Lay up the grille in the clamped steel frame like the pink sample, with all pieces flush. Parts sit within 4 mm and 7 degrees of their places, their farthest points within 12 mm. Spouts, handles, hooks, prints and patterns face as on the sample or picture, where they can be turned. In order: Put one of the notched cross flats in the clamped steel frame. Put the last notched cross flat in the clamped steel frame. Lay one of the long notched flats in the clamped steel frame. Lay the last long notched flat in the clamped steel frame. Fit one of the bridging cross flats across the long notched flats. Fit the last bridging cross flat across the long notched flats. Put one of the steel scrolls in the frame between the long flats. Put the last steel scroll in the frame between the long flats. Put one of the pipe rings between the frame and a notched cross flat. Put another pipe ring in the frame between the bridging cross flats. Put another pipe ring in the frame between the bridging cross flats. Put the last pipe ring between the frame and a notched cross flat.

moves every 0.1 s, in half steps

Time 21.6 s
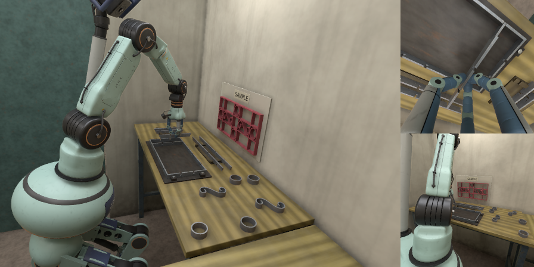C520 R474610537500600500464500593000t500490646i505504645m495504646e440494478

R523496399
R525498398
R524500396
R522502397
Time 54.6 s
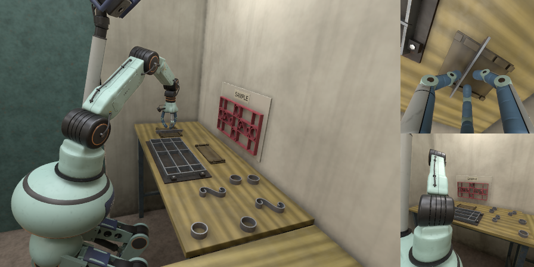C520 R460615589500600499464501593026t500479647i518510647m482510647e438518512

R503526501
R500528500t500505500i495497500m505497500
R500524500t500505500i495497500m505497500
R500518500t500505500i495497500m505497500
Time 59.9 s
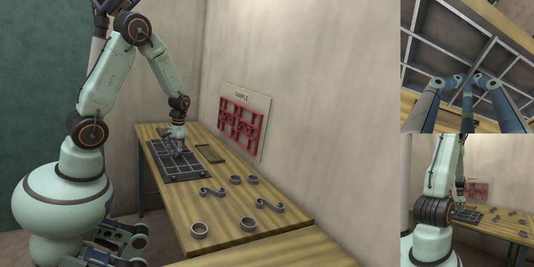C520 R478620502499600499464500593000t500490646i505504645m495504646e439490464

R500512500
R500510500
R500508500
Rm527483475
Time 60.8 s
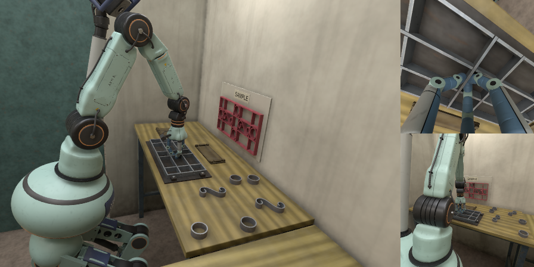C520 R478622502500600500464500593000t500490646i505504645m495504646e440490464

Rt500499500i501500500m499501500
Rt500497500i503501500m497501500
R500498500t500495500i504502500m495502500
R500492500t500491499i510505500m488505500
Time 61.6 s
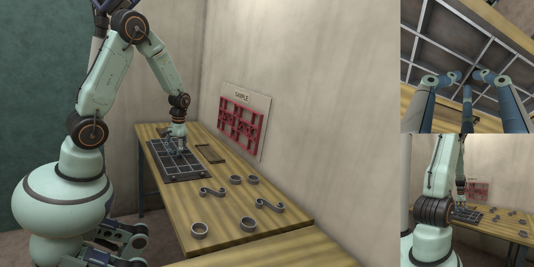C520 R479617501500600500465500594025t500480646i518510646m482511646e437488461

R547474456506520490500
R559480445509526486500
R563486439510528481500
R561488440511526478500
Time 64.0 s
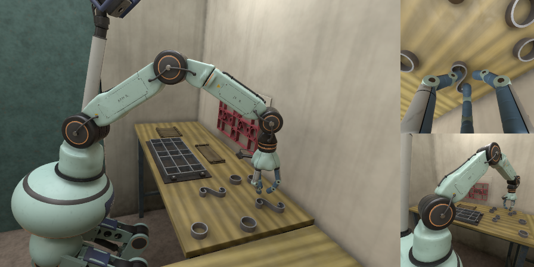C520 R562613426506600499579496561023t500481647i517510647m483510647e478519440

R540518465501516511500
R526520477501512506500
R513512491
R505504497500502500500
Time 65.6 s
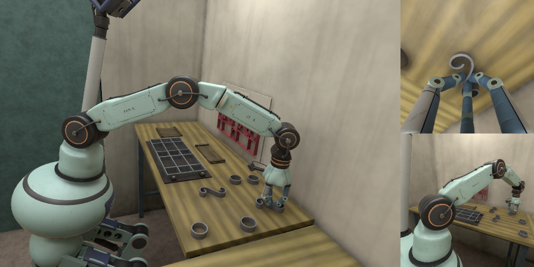C520 R568623421500600500585500553004t500488647i508505647m494504647e486533436

Rt500516492i481489488m515490488
Rt500523487i473484479m524485479
Rt500524486i472483477m526484477
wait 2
R500500500
R500496500
R500484500t500520488i476485481m523485481
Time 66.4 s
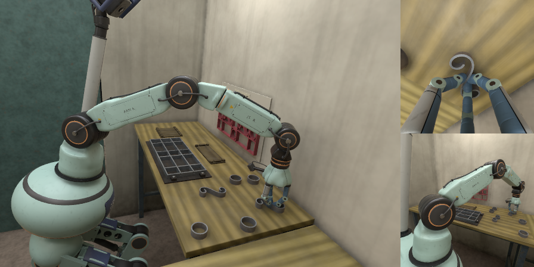C520 R567623421499600500585501553000t500491646i505504646m494504646e486534436

R497470504t500516491i481488486m518488486
R487462514500504500500m519488486
R472460529500510500500t500517490i480487484m520488484
R454464550500516500500t500520488i477485481m523486481
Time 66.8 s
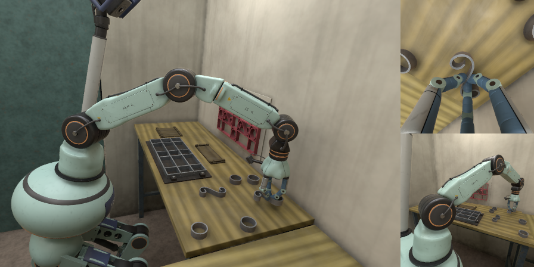C520 R565616424500600500587501550000t500490646i505504646m494504646e483527438

R438472566500518500500t500522486i475484478m525485478
R429478575500520500500t500523486i474483477m526484477
R427484576501522502500
R426488578501524502500
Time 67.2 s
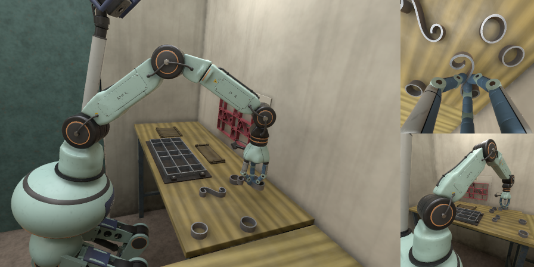C520 R550611439500600500593500537000t500491646i505504646m494504646e472511446

R426488578501524502500
R426490578501524502500
R426492578501524502500
R426494578501524502500
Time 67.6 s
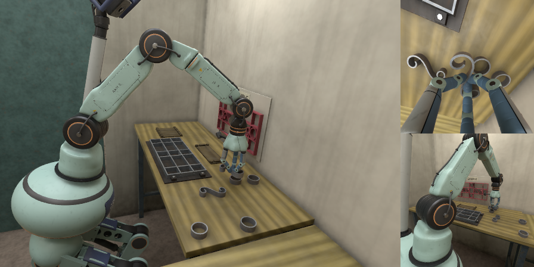C520 R534610456500600499598500519000t500491646i505504646m494504646e460501452

R426496578500526500500
R426496578500526500500
R425496579501526502500
R425498579501524502500
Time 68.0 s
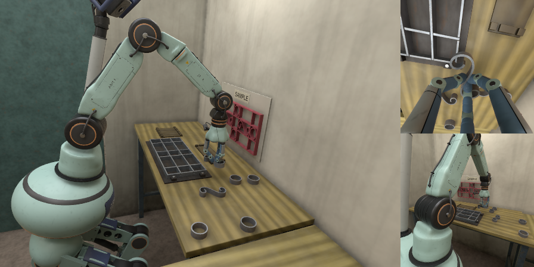C520 R518609473500600499600500500000t500491646i505504646m494504646e450494457

R426500578501524502500
R428500577501524502500
R430500576501526502500
R426502578501526502500
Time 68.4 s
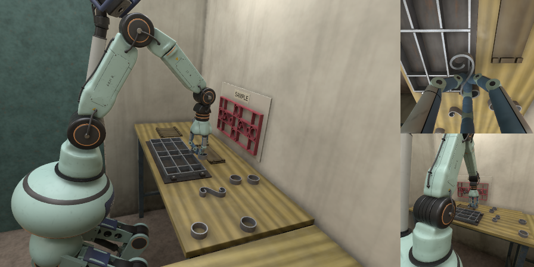C520 R502609490500600498598500482000t500491646i505504646m494504646e442490460

R426502578501524502500
R428504577503524501500
R428506577502524499500
R428506577500522500500
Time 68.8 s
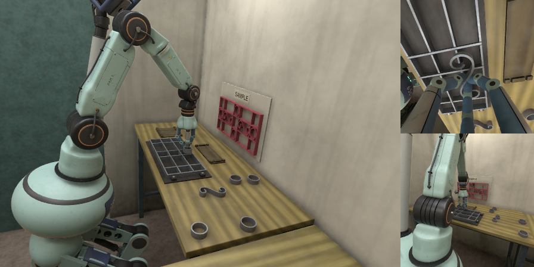C520 R486610507500600499593499464000t500491646i505504646m494504646e438489463

R429508575501522502500
R436512571501520502500
R443514563501518502500
R460516544503512501500
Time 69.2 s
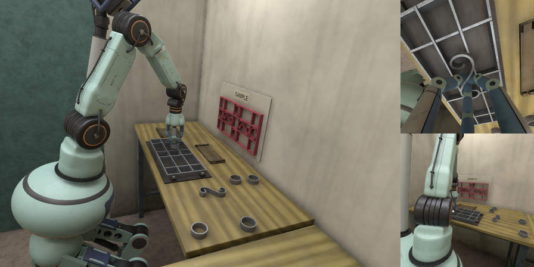C520 R472612522500600498587499451000t500491646i505504646m494504646e437490469

R476516527503508501500
R488508511
R496502505
hold
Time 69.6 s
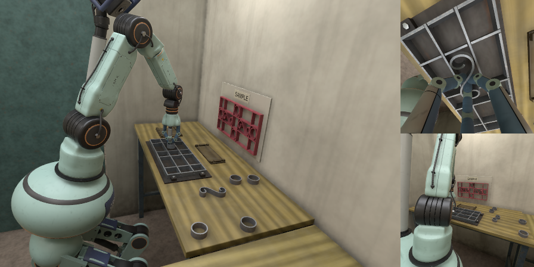C520 R468615525499600499585500448000t500491646i505504646m494504646e437491472

hold
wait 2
R500500500500498500500
R500504500498494501500
R501506502
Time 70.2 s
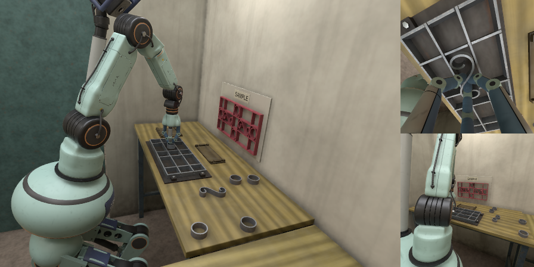C520 R468615525499600499586500450000t500491646i505504646m494504646e438491472

R501506502
R500506500
R499506498
R500506500
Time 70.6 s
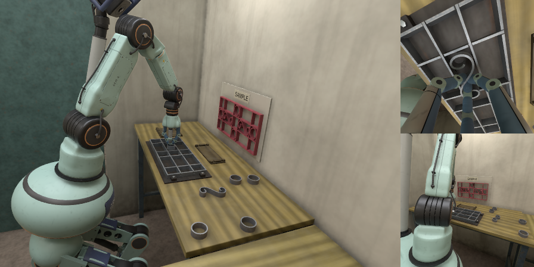C520 R468617526499600498587500450000t500491646i505504646m494504646e438492473

R500508500
R500512500
R500514500
R500514500
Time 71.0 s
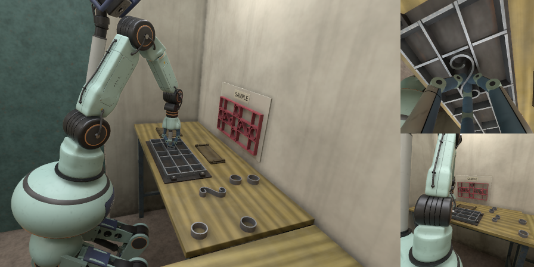C520 R468619526499600498587500450000t500491646i505504646m494504646e439493474

R500514500
R500510500
R500508500
hold
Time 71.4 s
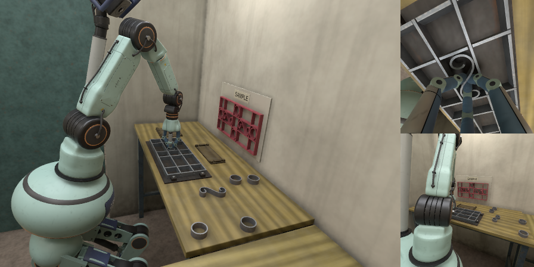C520 R468621526499600498587500450000t500491646i504504646m494504646e441494476

hold
Rt500512493i486491490m514491490
R500500500t500499500i499500500m501500500
R500498500t500498500i502501500m498501500
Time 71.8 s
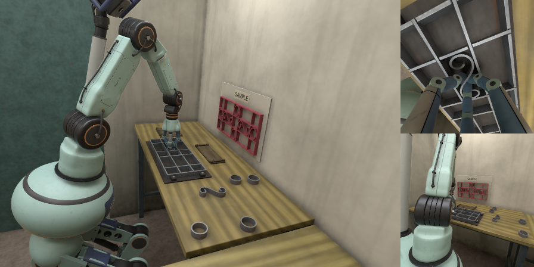C520 R468621526499600498587500450002t500489647i505505646m493505647e440494476

R500494500t500496500i504502500m497502500
R500484500t500491499i510505499m491505499
R501474497500498500500t500490499i509504500m490505499
R508470485504492498500t500495500i508503501m492504500
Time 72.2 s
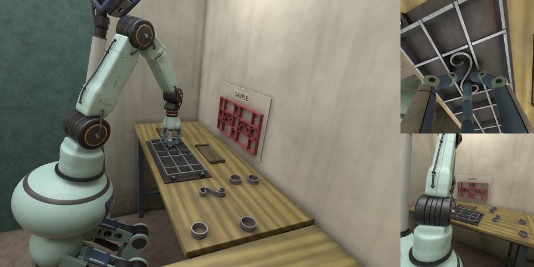C520 R469617525499600499587500451020t500480646i514509646m485509646e439492474

R515470469504486495500m496502501
R525474450509478491500m499500501
R532480437510474485500t500501500
R535486434510472481500
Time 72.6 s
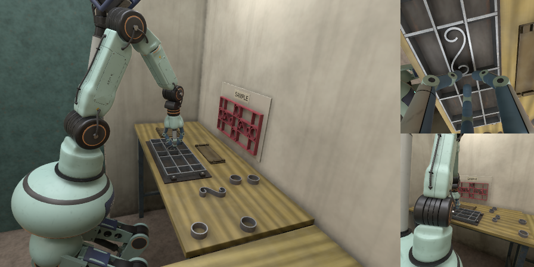C520 R475612514507600506594495466023t500480647i516509647m483510647e434488463

R533490435509472479500
R532492437508474477500
R531494440505474475500
R530496438500474475500
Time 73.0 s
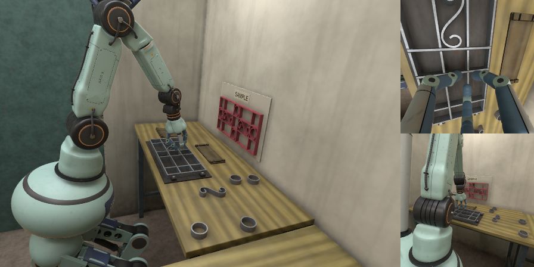C520 R482611501522596515597480486023t500481647i516509647m483510647e427484454

R530496438497474477500
R533496435493474479500
R536496433488472482500
R538498432483472486500
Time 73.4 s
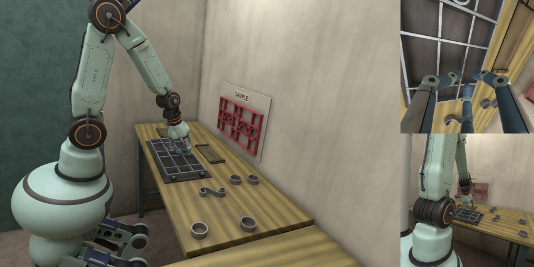C520 R490610487532593515594466507023t500481647i516509647m483510647e423483450

R541498428481470490500
R541498428480470493500
R540500426478470494500
R539500429478472498500
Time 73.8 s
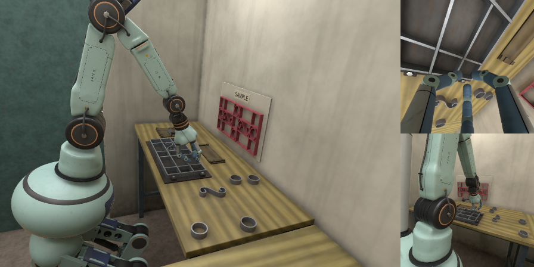C520 R498610472534593509588464532023t500481647i516509647m483510647e424483450

R538502432480472504500
R537502434479472511500
R538504436482472517500
R537504439484474520500
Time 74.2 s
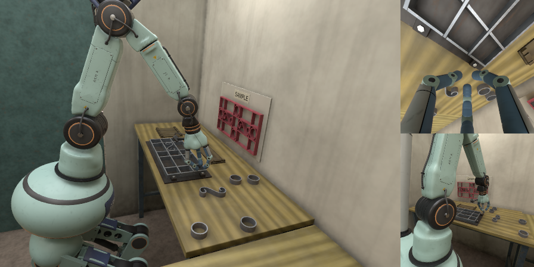C520 R506611457524597503581478554023t500481647i516509647m483510647e431485451

R536506440487474523500
R536508440490474524500
R536510437492474523500
R536514437494474519500
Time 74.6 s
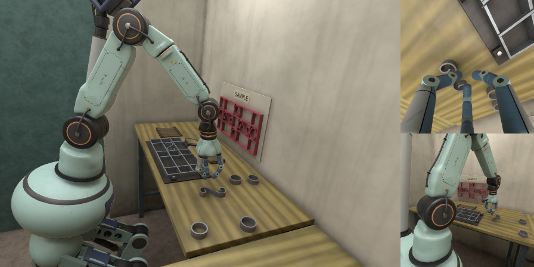C520 R514613444507600500571495570023t500481647i516509647m483510647e443490449

R531516444497476515500
R523518458499482510500
R515520474498488505500
R508514489499494503500
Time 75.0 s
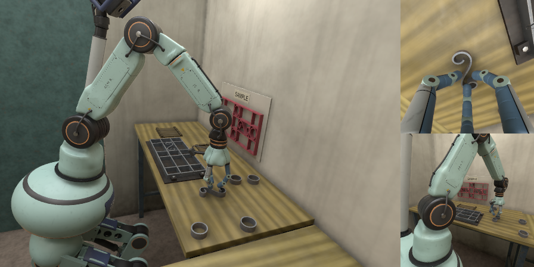C520 R518617436499600500562500578023t500481647i516509647m483510647e453495446

hold
R500500500
hold
R500502500t500505500i495497500m504498500
R498512501
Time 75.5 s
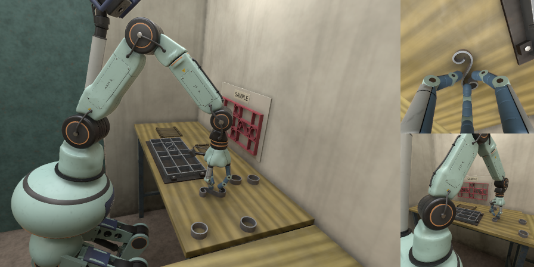C520 R518617436500600500562501578019t500483647i515508647m484509647e454496446

R498524501t500505500m505497500
R500528500t500505500i495497500m505497500
R500524500t500505500i495497500m505497500
R500518500t500505500i495497500m505497500
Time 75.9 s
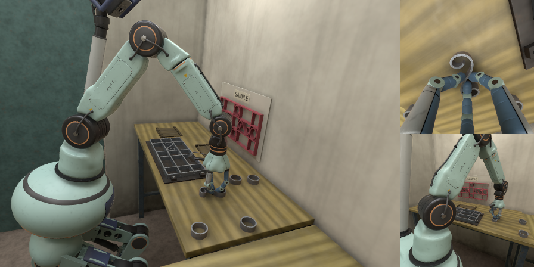C520 R518622436499600500562501578006t500488647i509506647m490506647e457498446

R500512500t500500499i499499500m505497500
Rt500499500m504497500
Rt500501500i498498499
Rt500511495i487492492m510493493
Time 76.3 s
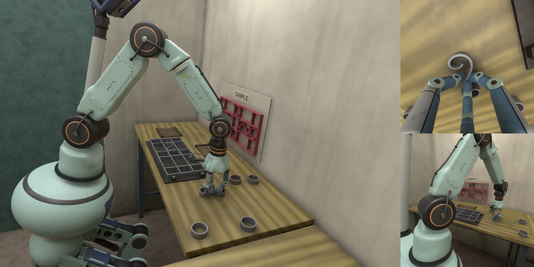C520 R518623436500600500562500578004t500488647i508505647m494504647e457498446

Rt500519489i477487483m519488484
Rt500524485i471483476m526484476
hold
Rm524485479
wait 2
R498500501
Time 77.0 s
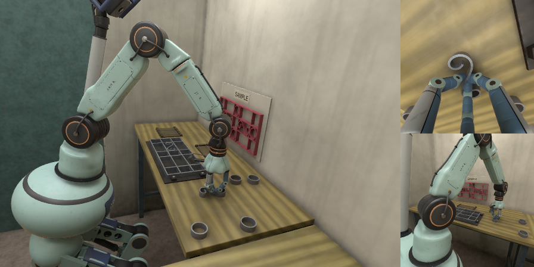C520 R518623436500600500562500578000t500490646i506503646m495504645e457498446

R498494501
R500482500t500520488i476486481m522486482
R500470500t500516491i481489486m517489487
R497466506500508500500
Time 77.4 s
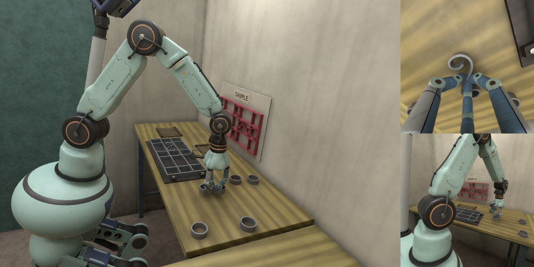C520 R518619436500600500563500578000t500490646i506503646m495504646e455497446

R491466514500518500500
R482466526500526500500t500518490i479488484m519488485
R474470537500532500500t500520489i477486482m521487483
R471476543500536500500t500522487i474485479m524485480
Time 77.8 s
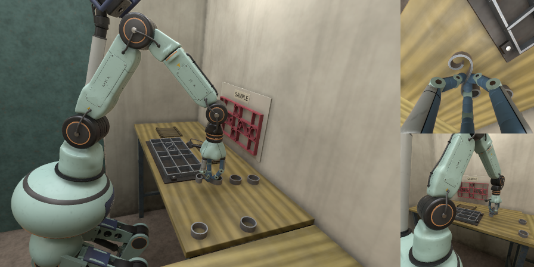C520 R513612442500600499577500563000t500490646i506504646m495504646e449493448

R468482547501536502500t500523485i473484477m525485478
R468486547501536502500
R468490547500536500500t500522486
R470492546500536500500m525484479
